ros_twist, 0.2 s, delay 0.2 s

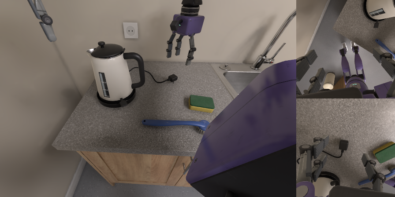R 473 -524 141, 0 0 -100, -98 22 0, 92. L 488 -12 307, 0 0 -100, 0 -100 0, 128. Camera 182 -55 384, 53 -48 -69, -67 -74 0

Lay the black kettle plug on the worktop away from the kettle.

finished: true
